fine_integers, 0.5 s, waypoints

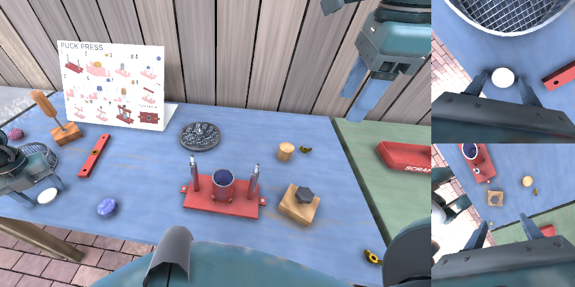R 336 -296 1155, 0 -1 -100, 87 -49 0, 68. L 456 404 865, -1 0 -100, 50 -87 -1, 66. Base. Camera 109 -15 1327, 70 -13 -71, -18 -98 0
33635,-29603,115531,27124,15802,-108,6842,45615,40366,86468,-30318,-8100,144,6567,0,0,0

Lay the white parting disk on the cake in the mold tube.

33644,-29653,115524,27005,15824,-40,6842,45609,40358,86526,-30288,-8136,-38,4323,11,62,-1
